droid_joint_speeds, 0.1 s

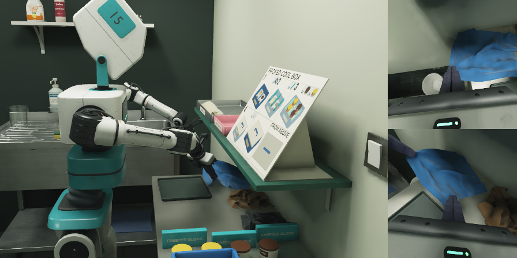R joints 77 -14 -104 64 -130 49 -123, 526 241 53, 48 40 -78, 64 -77 0, 1. L joints 97 80 -122 101 -118 35 -140, 530 467 66, 57 2 -82, 4 -100 0, 2. Torso joints 402. Base. Camera 259 -1348 673, 10 97 -24, 99 -10 1

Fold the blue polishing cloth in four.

[0.21, 0.16, 0.11, 0.44, 0.06, 0.35, 0.25, 1.00, 0.12, 0.23, 0.12, 0.41, -0.11, 0.32, 0.09, 1.00, 0.000, 0.000, 0.000, 0.00]
